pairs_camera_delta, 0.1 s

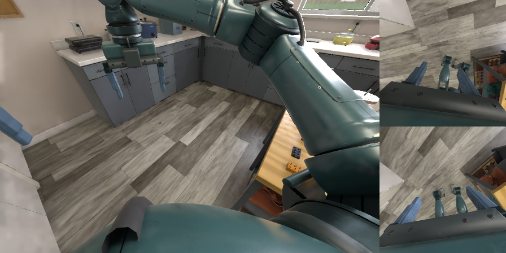R -139 -107 378, 0 72 69, 94 -24 25, 110. L -345 32 224, -2 72 69, 90 -29 32, 73. Base. Head -20 44. Camera 1299, 0 -72 -69

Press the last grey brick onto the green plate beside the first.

R: position x=+0 y=+0 z=+0 | L: position x=+0 y=+0 z=+0 rotation rx=+0.0 ry=-0.1 rz=+0.1 | base forward=+6 left=+2 turn_left=-0.8 | head pan=+0.1 tilt=+0.0
